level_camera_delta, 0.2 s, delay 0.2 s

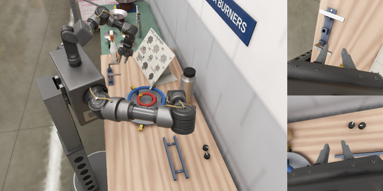R 251 1070 823, 48 87 13, 26 0 -97, 36. L -184 1088 1466, -34 94 -5, 90 34 26, 40. Base. Camera 2138, -1 71 70, 100 1 0

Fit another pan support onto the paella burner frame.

R500500500 L478503519513464506501 B500500500
